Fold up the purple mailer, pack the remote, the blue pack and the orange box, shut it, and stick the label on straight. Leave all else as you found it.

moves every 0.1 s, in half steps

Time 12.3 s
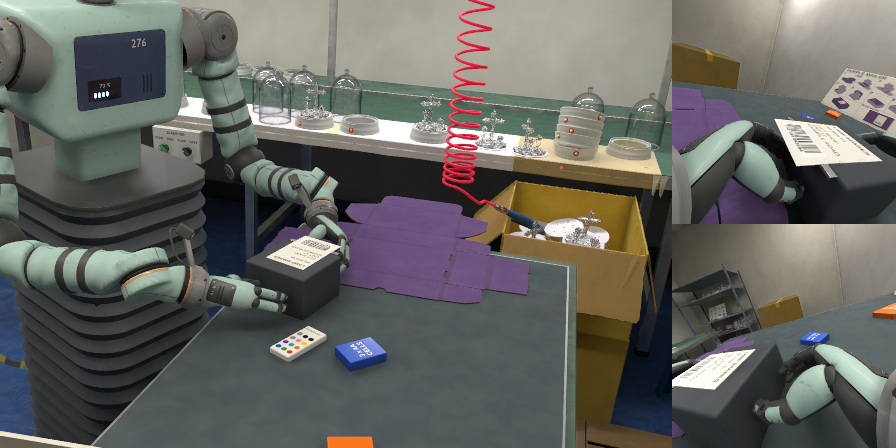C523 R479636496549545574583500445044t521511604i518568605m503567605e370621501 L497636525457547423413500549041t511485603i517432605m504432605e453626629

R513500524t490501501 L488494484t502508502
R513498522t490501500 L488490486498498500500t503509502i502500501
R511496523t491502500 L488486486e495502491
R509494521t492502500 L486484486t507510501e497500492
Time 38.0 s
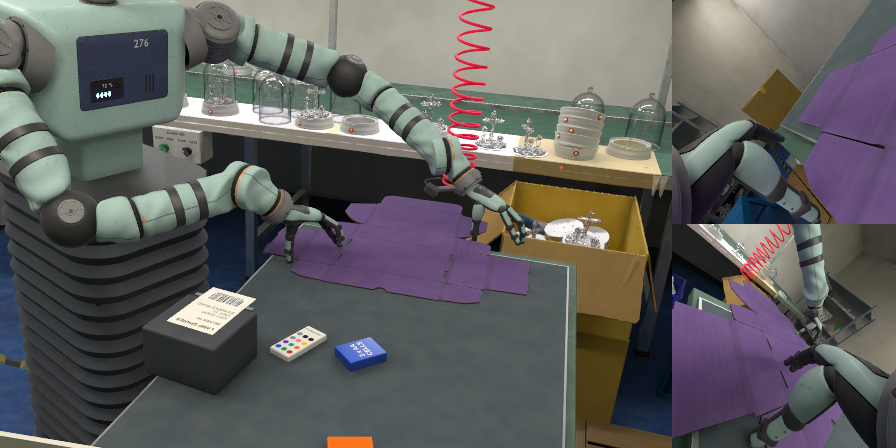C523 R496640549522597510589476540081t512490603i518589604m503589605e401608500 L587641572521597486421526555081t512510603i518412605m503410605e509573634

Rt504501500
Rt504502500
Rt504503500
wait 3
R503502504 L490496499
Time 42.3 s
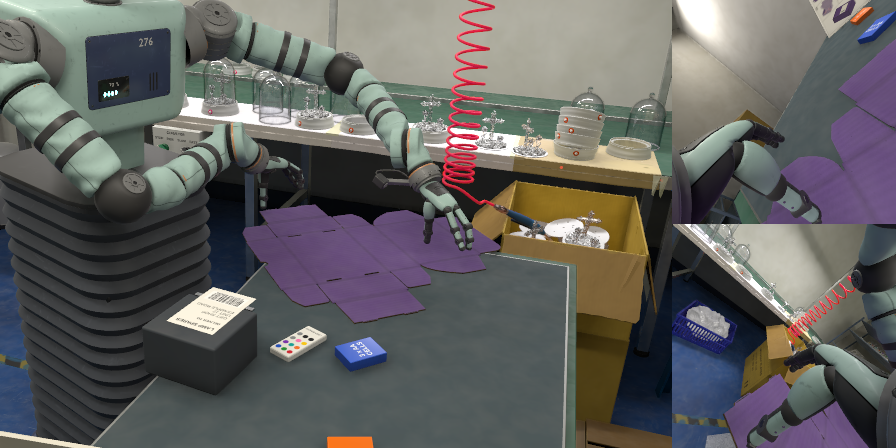C523 R475634609518597519567474569081t513490603i518589604m503589605e418603520 L558633554516597481441525577081t513511603i518412605m503410605e505573644

B473528564
B472529567
B473529566
B475526560
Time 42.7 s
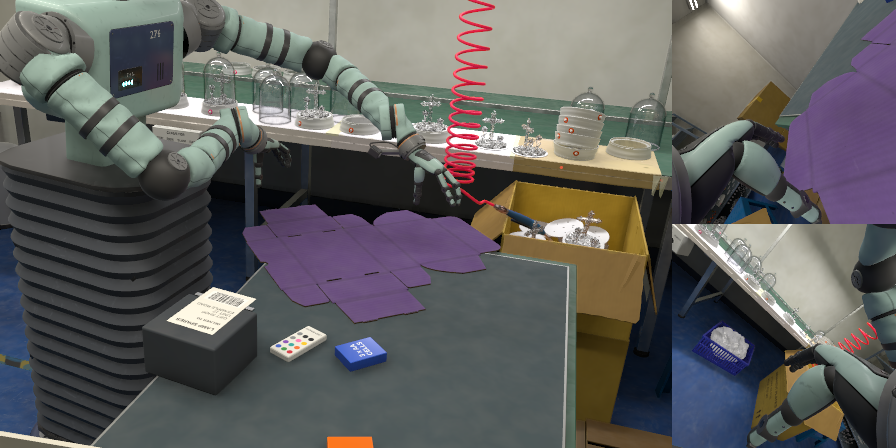C523 R466634645514597521552475582081t513490603i518589604m503589605e428603545 L559633608520597483427526563081t513511603i518412605m503410605e489573684

B479522550
L497496494 B485517538
B492510522
hold
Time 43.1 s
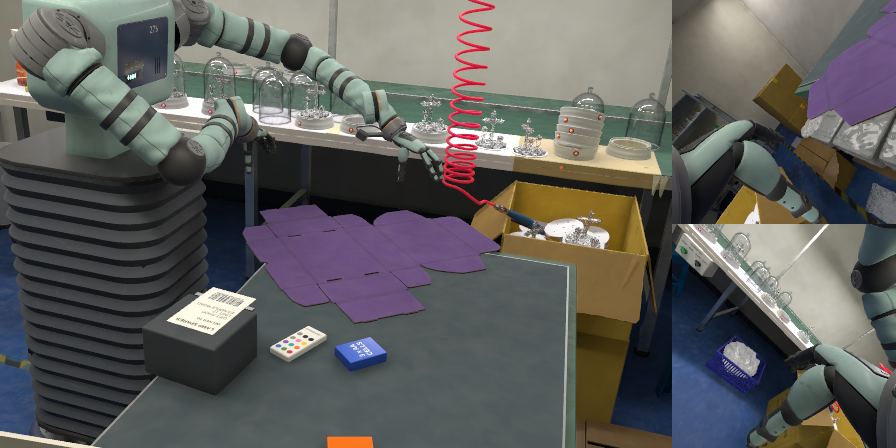C523 R457634664511597523542475587081t513490603i518589604m503589605e432603560 L554633639522596486420526554081t513511603i518412605m503410605e476573705

hold
hold
hold
hold
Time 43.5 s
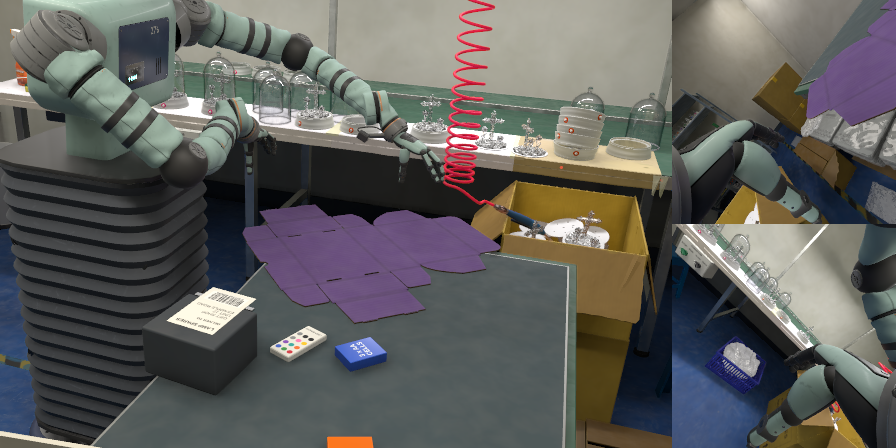C523 R458634663511597524542474587081t513490603i518589604m503589605e432603560 L554633637522597486420526554081t513511603i518412605m503410605e476573705

hold
hold
hold
R512496456500508500500 L480498460500508500500
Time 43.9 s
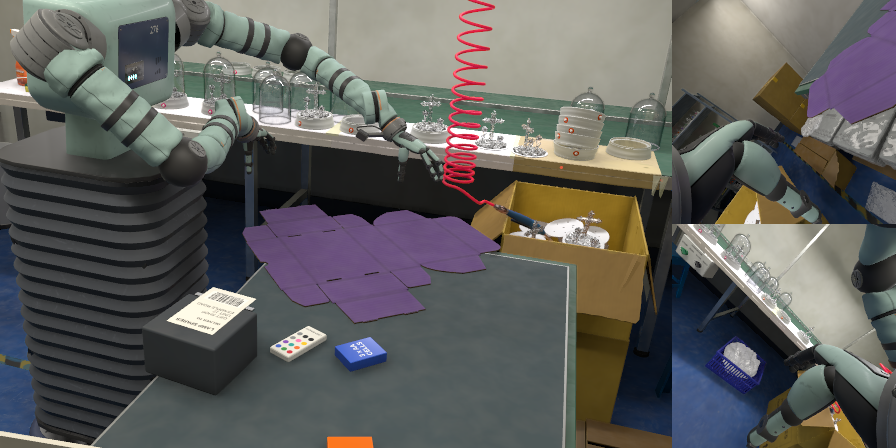C523 R457634664511597523542474587081t513490603i518589604m503589605e432603560 L554633638522597486420526554081t513511603i518412605m503410605e476573705

R527496416500518500500 L462500427500516500500
R529496401500520500500 L456500413500518500500
R529498401500520500500 L454498414500518500500
R531498405500520500500 L456500417500518500500
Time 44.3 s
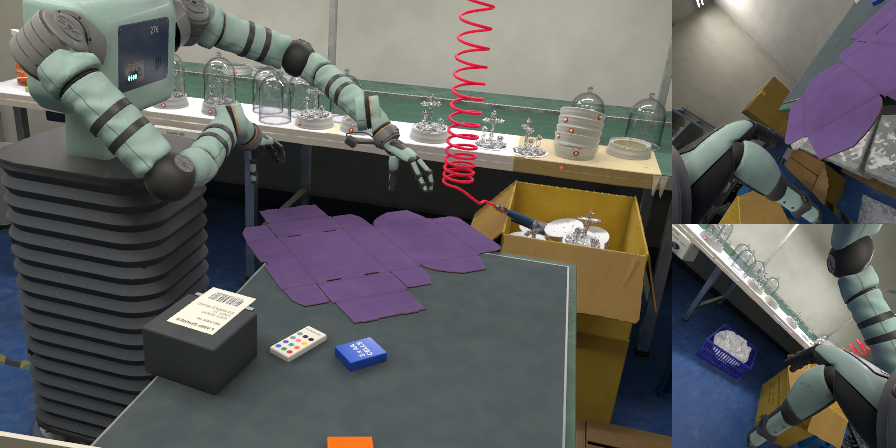C523 R464634644514597522554474580081t513490603i518589604m503589605e429605544 L546634620520597484428526564081t513511603i518412605m503410605e478576699

R531498407500520498500 L456500417500518500500
R531498405500520500500 L456500415500518500500
R531498403500520500500 L456500415500520500500
R531498403500520500500 L456500415500520500500
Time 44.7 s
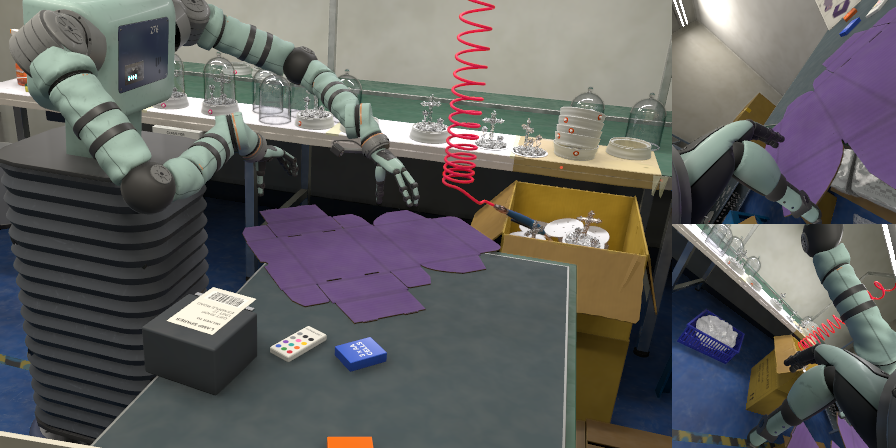C523 R472634622517597519565474571081t513490603i518589604m503589605e423604528 L537635601517597481438526574081t513511603i518412605m503410605e480579689

R531496403498520500500 L459498421500518500500
R531496405498520500500 L473498451e507498467
R530498407500520498500e476476445
R530498407500520498500e474474447
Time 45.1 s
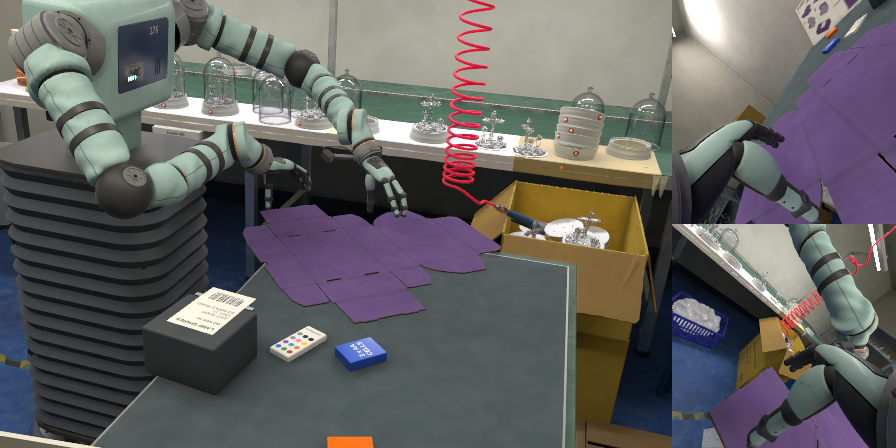C523 R480634601520597517575474560081t513490603i518589604m503589605e417600515 L531635590516597480444525579081t513511603i518412605m503410605e481579682

R531496405498520500500e473476453
R531498405498520500500
R531498405500520500500
R531498407500520500500
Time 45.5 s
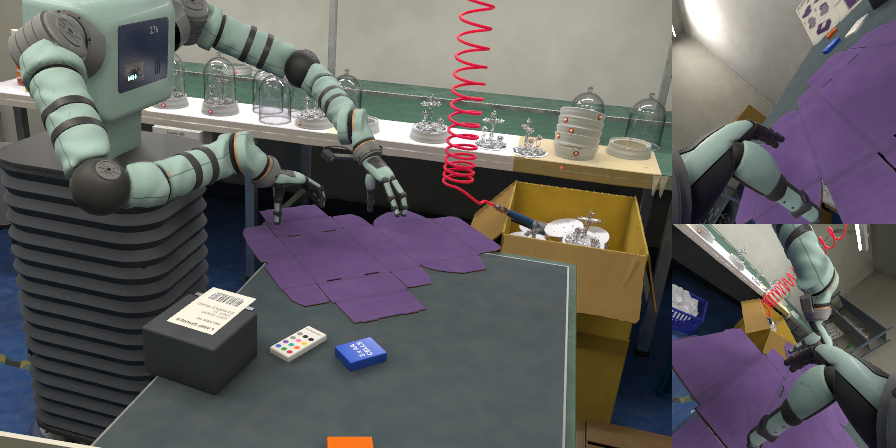C523 R487634579522597513584474548081t513490603i518589604m503589605e411595505 L531635590516597480444525579081t513511603i518412605m503410605e481579682

R531498407500520500500
R531496405500520498500
R531496405498520498500
R531498407498520500500
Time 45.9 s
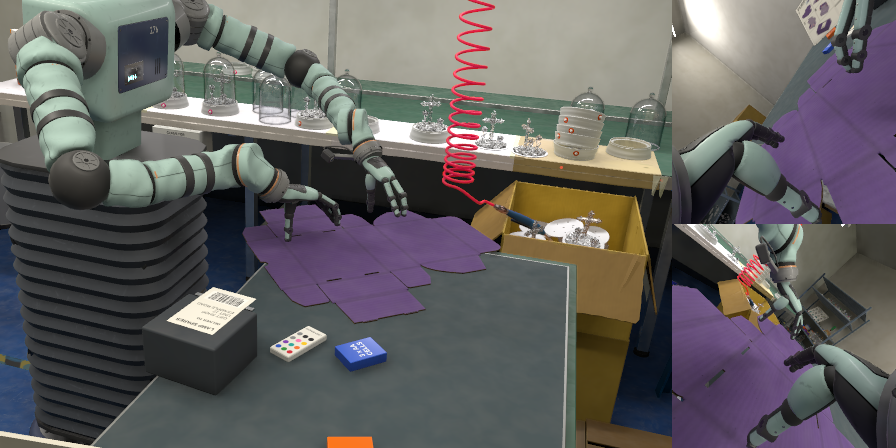C523 R495634558524597509590474535081t513490603i518589604m503589605e406590499 L531635590516597480444525579081t513511603i518412605m503410605e481579682

R531496407500520500500
R531496407500520500500
R531496405498520500500
R531496407498520498500
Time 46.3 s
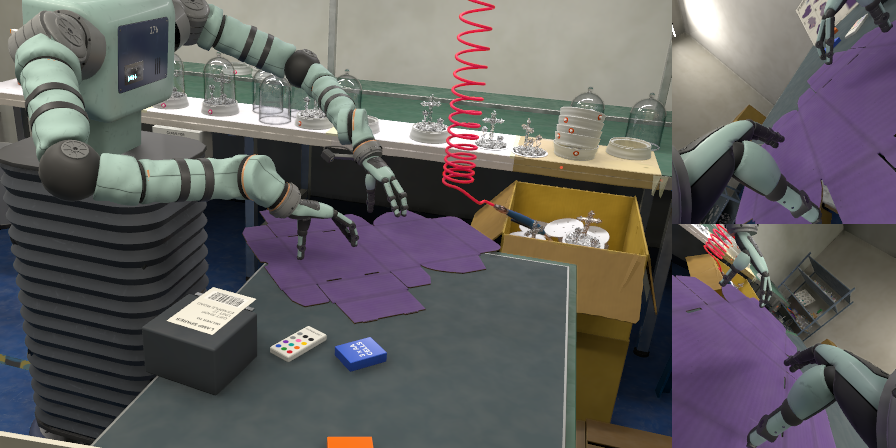C523 R503634536524597506595475521081t513490603i518589604m503589605e405585495 L531635590516597480444525579081t513511603i518412605m503410605e481579682

R531496407500520498500
R531496407500520500500
R530498407498520500500
R530496411498520498500e522480501
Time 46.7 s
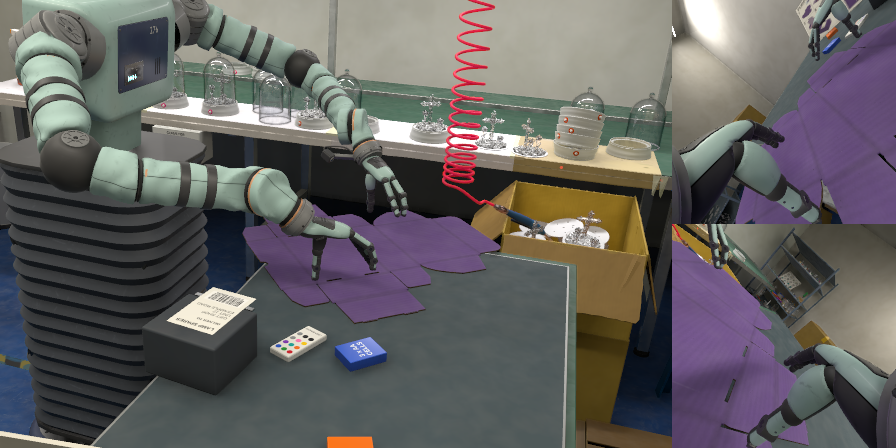C523 R510634515525597502597475506081t513490603i518589604m503589605e407581494 L531635590516597480444525579081t513511603i518412605m503410605e481579682

R527496419500518498500e525482503
R515496449500512500500
R505496479
hold
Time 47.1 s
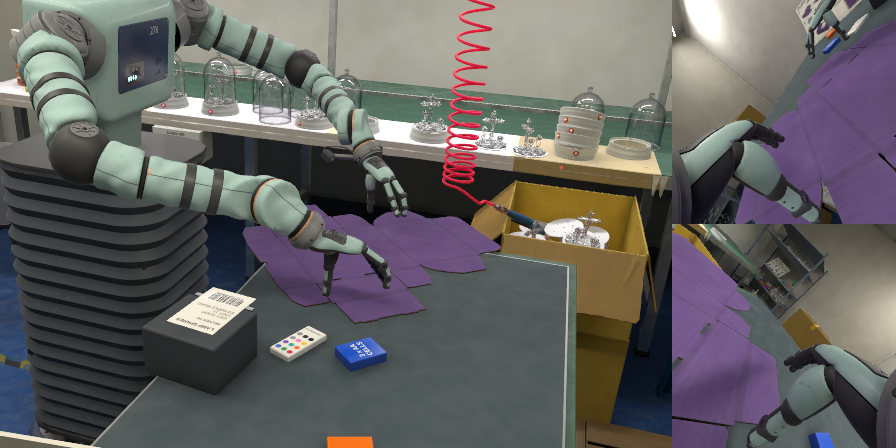C523 R515634503525597500597475497081t513490603i518589604m503589605e410578494 L531635590516597480444525579081t513511603i518412605m503410605e481579682

hold
hold
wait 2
R499496506 L500498502
L501498504
